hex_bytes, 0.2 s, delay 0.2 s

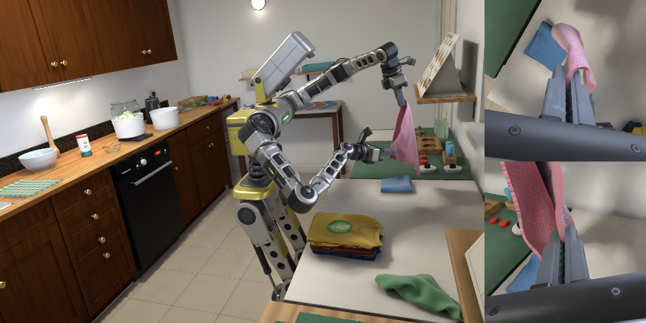R 520 488 1369, 94 22 25, 26 -1 -96, 3. L 583 311 1424, 28 96 8, -1 9 -100, 3. Base. Camera 1501, -4 31 95, 99 14 0

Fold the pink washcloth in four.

8388127B18A87867DAFFE7EF7AE80C7BA80F902FFD800800800
